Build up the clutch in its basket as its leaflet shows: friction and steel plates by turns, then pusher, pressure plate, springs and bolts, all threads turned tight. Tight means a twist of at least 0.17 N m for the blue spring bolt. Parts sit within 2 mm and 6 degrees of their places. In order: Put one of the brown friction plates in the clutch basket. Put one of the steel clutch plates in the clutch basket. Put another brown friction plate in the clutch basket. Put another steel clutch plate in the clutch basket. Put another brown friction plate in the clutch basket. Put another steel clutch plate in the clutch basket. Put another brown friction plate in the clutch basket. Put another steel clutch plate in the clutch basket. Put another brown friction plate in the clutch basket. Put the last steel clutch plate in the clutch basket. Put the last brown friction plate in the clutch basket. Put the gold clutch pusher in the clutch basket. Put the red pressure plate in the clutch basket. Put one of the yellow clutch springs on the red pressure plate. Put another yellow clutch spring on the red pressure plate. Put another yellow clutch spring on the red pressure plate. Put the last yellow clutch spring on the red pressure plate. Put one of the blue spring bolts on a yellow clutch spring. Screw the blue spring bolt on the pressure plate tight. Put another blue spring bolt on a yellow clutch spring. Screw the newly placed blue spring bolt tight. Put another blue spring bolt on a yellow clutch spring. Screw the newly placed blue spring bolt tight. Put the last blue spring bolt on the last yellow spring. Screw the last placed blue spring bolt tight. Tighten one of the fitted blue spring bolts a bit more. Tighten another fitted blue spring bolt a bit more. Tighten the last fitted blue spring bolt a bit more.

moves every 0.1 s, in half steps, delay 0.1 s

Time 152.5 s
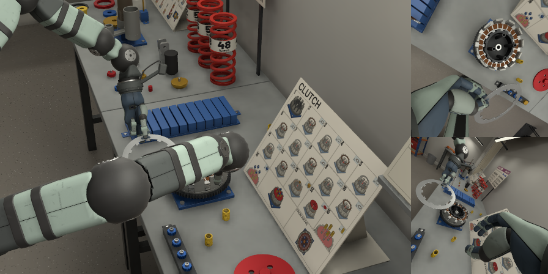C535 R503703505487597523519480596030t513518604i520560605m505561605r492534556e466641414 L459719560527528408507404473000t513464604i520456605m505456604r492464547e392634576

hold
L497500499
hold
hold
hold
B503501500
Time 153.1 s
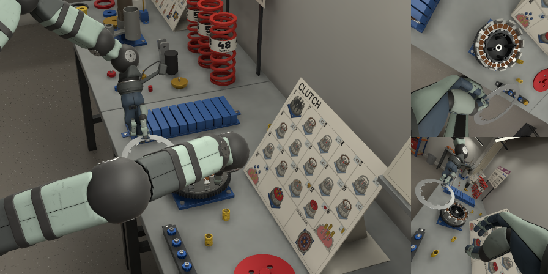C535 R503703505487597523519480596030t513518604i520560605m505561605r492534556e466641414 L459720560527528408507404473000t512464604i519456605m505456604r492463547e392635576

B511505500
R500500500 B522510500
B533515499
L505504507 B540518499
L502502504498500501500 B543520500
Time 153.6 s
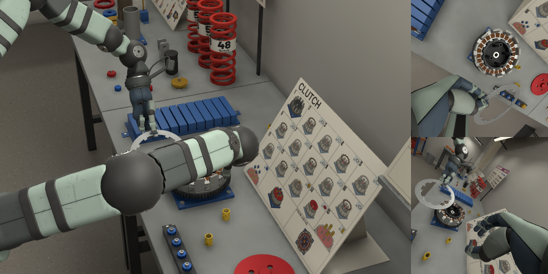C535 R510703511487597523519480596030t513518604i520560605m505561605r492534556e473642421 L466719566527529408507404472000t512464604i519456605m505456604r492463547e400635583

Lt505468481i496518490 B542519500
B537517499
B529513499
B519509500
hold
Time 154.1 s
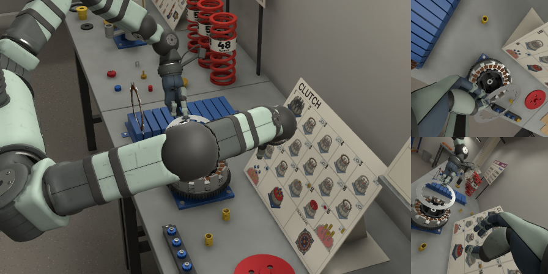C535 R527704528487597522520480596030t513518604i520560605m505561605r492534556e489641437 L483720583526528408508404473000t512465604i520457605m505456604r492463547e416634599

hold
hold
hold
hold
L503502503
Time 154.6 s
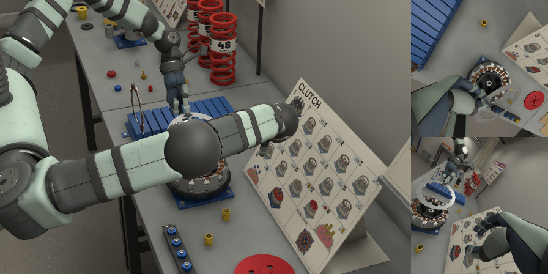C535 R528703529488597523520480596030t513518604i520560605m505561605r492534556e491641439 L484719584526528408507404473000t512465604i520457605m505456604r492463547e418635601

hold
hold
hold
hold
R487506506500502500500 L499508498
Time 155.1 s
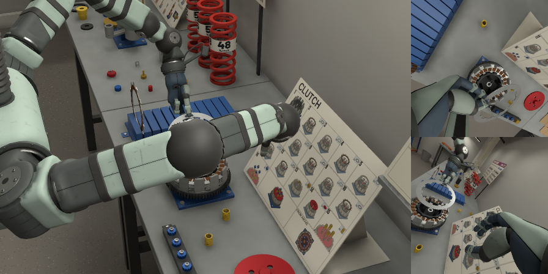C535 R528703529487597523520480596030t513518604i520560605m505561605r492534556e491641439 L484720584526528408507404473000t512465604i520457605m505456604r492463547e418635601

R476514515498504501500 L500520500
R460522524497506499500 L500532500
R445528530495508498500 L498536501
R437532536496512500500 L497532499
R432536540496512500500 L497524499
